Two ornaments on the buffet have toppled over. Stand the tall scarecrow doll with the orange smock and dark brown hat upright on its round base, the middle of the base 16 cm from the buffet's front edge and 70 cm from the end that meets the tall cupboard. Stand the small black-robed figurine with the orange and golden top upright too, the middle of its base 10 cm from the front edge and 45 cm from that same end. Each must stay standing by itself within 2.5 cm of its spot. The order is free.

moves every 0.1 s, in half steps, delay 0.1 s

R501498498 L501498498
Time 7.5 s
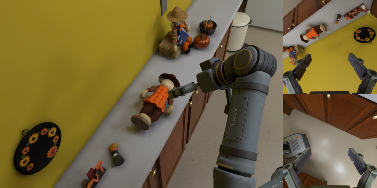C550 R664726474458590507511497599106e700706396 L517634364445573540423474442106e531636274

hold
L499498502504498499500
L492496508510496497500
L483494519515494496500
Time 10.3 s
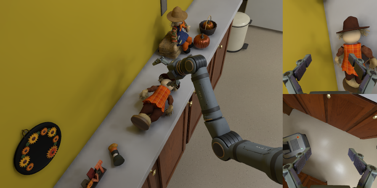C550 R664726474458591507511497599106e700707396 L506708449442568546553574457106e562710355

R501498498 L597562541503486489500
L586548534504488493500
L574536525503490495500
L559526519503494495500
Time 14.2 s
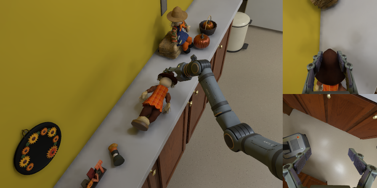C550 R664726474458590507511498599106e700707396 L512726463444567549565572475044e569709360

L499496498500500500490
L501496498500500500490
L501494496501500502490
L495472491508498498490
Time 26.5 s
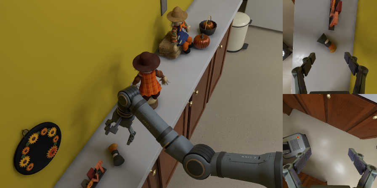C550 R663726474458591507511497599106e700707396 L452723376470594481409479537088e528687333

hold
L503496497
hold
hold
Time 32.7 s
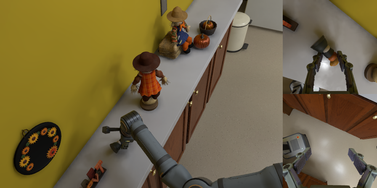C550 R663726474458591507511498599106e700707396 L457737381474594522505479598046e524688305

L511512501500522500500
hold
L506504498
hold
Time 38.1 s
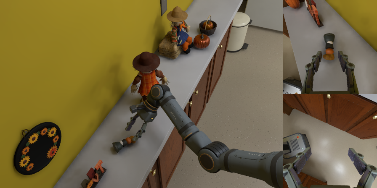C550 R664727474458591507511498599106e700707396 L466734388441572463447500585052e543705341

hold
L501498498
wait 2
L490514488500498500500
L479530479502496499500
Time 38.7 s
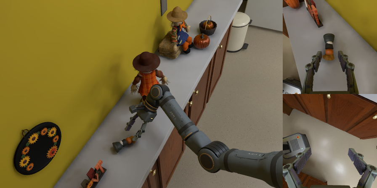C550 R664726474458590507511497599106e700707396 L465734388441572463447500585052e543705342

L472540473502494499500
L473536477
L478528481
L485520483
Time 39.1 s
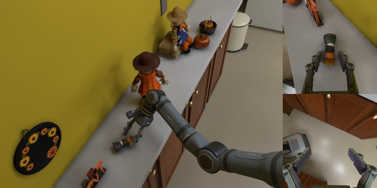C550 R663726474458590507511497599106e700707396 L460741385442572462445500583052e542704341

L493510490
hold
L501498498
L501498498500500500460
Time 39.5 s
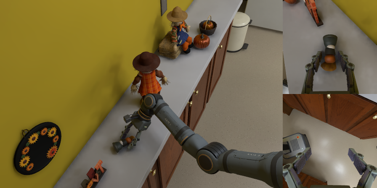C550 R664726474458591507511497599106e700707396 L459743383442572462445500583052e541704340

L501498498500500500460
L501496498500500500460
L504496499500500500460
L503496497500500500462
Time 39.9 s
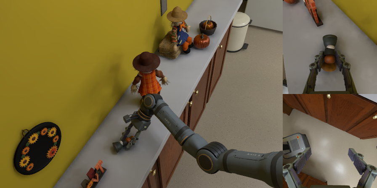C550 R664726474458591507511498599106e700707396 L458743383442572462445500583033e541704340

hold
L503492497
L503476497
L504458499
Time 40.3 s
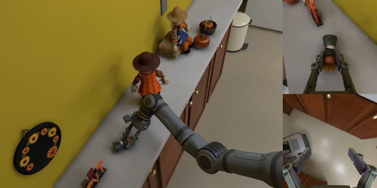C550 R663726474458591507511498599106e700707396 L458743383442572462445500583032e541704340

L504460499
L503474497
hold
hold
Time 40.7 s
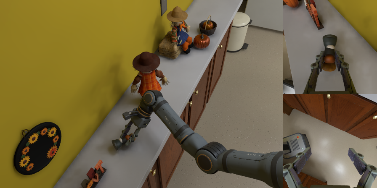C550 R664726474458591507511497599106e700707396 L458738383442572462445500583032e540703340

hold
L500494494493508498500
L499494490488518495500
L496492487481526491500
L495492483476532490500
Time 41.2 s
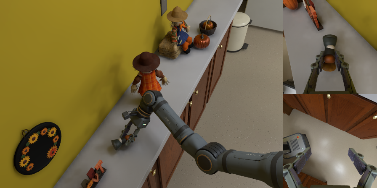C550 R664727474458591507511498599106e700707396 L458738383442572462450505586032e540704338

L493492481474536489500
L493494481472536489500
L493492483471536487500
L493490483471536487500
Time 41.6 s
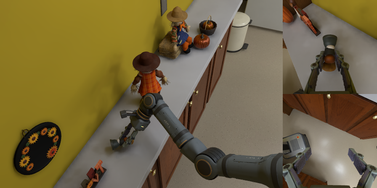C550 R663726474458591507511498599106e700707396 L456737380439570464469521593032e539705334

L496490485471536487500
L496490485472536489500
L496490487472536489500
L498490486472536489500
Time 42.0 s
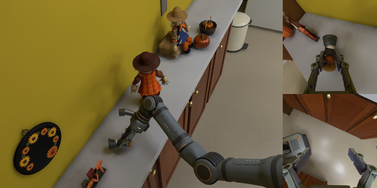C550 R664726474458591507511498599106e700707396 L455736378436569465492539592032e537706330

L498490486472536489500
L498490486472536489500
L499490488470536490500
L499490488470536490500
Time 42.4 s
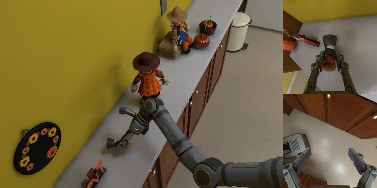C550 R663726474458591507511498599106e700707396 L454735376434568468514553583032e536706325

L501488489471534492500
L501488489471534492500
L502486491471534492500
L502486491470536490500
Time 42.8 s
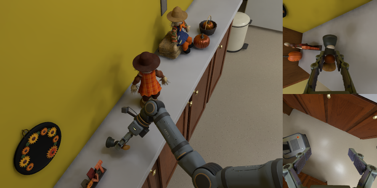C550 R663726474458591507511498599106e700707396 L454734374431566470534566567032e535706321

L504486493470536490500
L504488493469534492500
L504486493469534492500
L505488495469534492500
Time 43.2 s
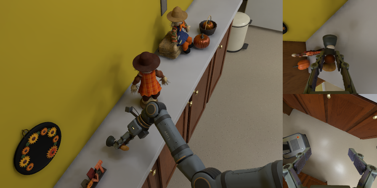C550 R663726474458591507511498599106e700707396 L454732373429565473550574546032e534705317

L505486496469534492500
L507488496469534492500
L507488496469534492500
L507488496469534492500
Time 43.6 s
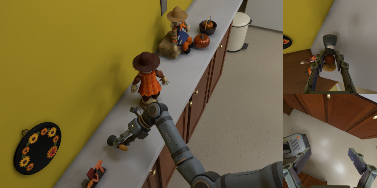C550 R663726474458591507511498599106e700707396 L454730373427564476560577520032e533704314

L507486496469534494500
L510486497469534494500
L510488497467534495500
L510488497467534493500
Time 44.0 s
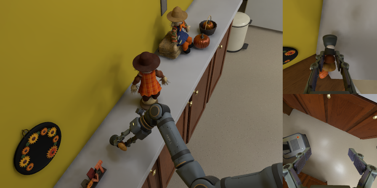C550 R663726474458591507511498599106e700707396 L455729373425562480565576492032e532703310

L512492499467534493500
L512492499467534495500
L514494498467534495500
L515494500467534495500
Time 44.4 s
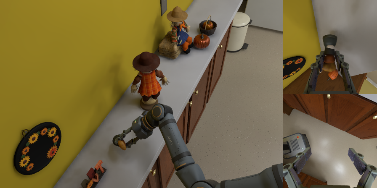C550 R663726474458591507511498599106e700707396 L456728373423561483563569464032e531702307

L515496500467532495500
L513496501467532495500
L515498500467532495500
L515498502467534495500
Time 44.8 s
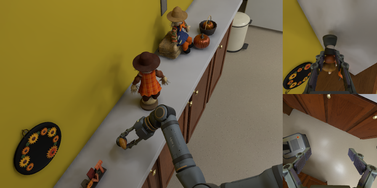C550 R664726474458591507511498599106e700707396 L458728373422561486556557440032e530701304

L517498501467534495500
L516498500467534495500
L519500501468534497500
L519502501468534497500
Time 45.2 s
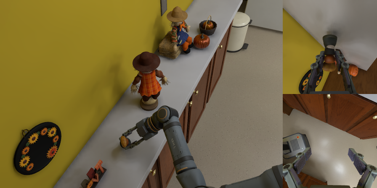C550 R663726474458591507511498599106e700707396 L461728374422561490543542420032e529699301

L521502502466534497500
L521504500465532495500
L521504502466532497500
L519504501470530496500
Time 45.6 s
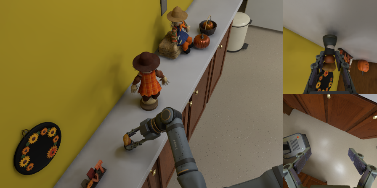C550 R663726474458591507511498599106e700707396 L464729375421561493526523406032e529698299

L515502500479522498500
hold
hold
hold
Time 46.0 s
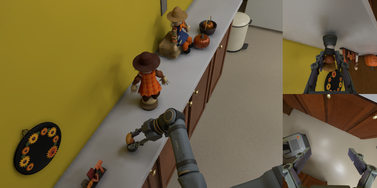C550 R663726474458591507511497599106e700707396 L466730375421561495515511402032e529697298

hold
hold
hold
L503494497
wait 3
L510498497492510500500
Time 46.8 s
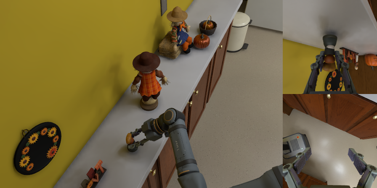C550 R663726474458591507511497599106e700707396 L466730375421561495515511402032e529697298

L514500498483518499500
L514500498481520499500
L510498499485514498500
L506498498
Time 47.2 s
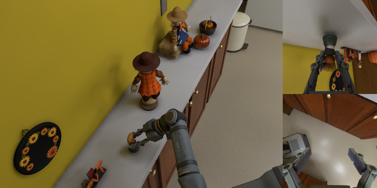C550 R664726474458591507511497599106e700707396 L467730375421562497506502400032e528696297

hold
L503498497500502500500
L503496497
hold
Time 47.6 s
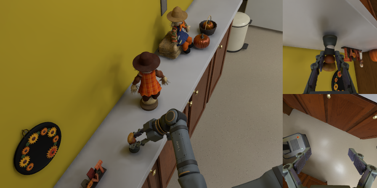C550 R663727474458591507511498599106e700707396 L468731375422562497504500400032e528696297

hold
L503498497
L503502497
L503508497
L503510497
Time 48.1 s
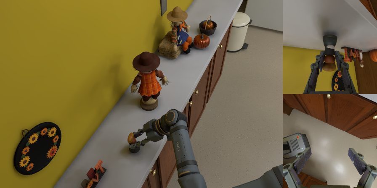C550 R663726474458591507511497599106e700707396 L468731375422562497504501400032e528696297

L503512497
L503510497
L503510497
L503496497
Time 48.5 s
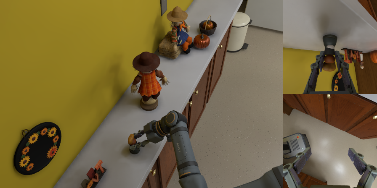C550 R664726474458591507511497599106e700707396 L468733375421562497504501400032e529698297

hold
hold
hold
hold
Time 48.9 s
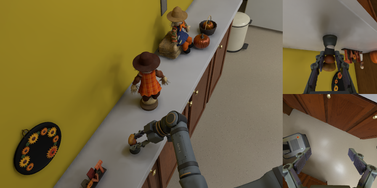C550 R663727474458591507511498599106e700707396 L468733375422562497504501400032e529698297

hold
L501496498500500500533
hold
hold
hold
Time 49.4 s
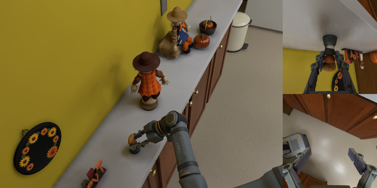C550 R663726474458591507511497599106e700707396 L467733376422562497504501400039e529698297

hold
hold
hold
L516486498
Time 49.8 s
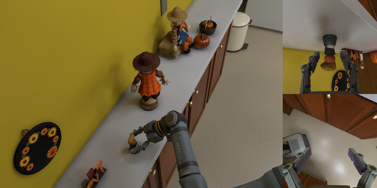C550 R664726474458591507511497599106e700707396 L468733376422562497504501400065e529698297

L531470498500500500503
L549452499
L562438499500500500523
L568430499
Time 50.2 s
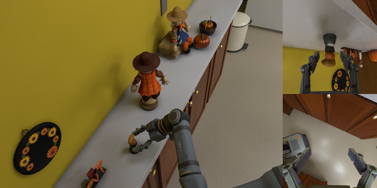C550 R663726474458591507511498599106e700707396 L473729376422562498504501400070e527694296

L568426499498498501532
L562432499
L551440498
L534458497500500500500
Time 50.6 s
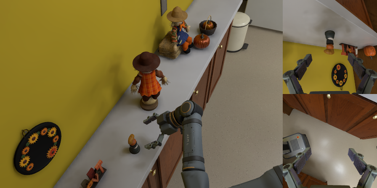C550 R664726474458591507511498599106e700707396 L484717376421562497504500400106e526692297

L519476495
hold
hold
hold
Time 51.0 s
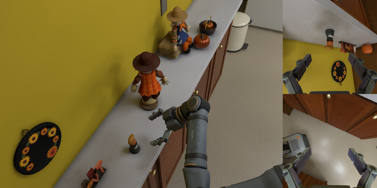C550 R664726474458590507511497599106e700707396 L487713376422562497504500400106e525691298

hold
hold
hold
hold
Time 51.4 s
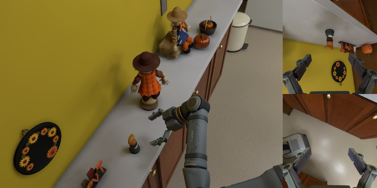C550 R664726474458590507511498599106e700707396 L487713376422562497504500400106e525691298

hold
hold
hold
hold
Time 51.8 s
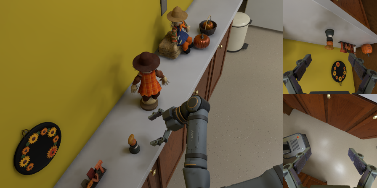C550 R664726474458591507511497599106e700707396 L487713376422562497504500400106e525691298

done
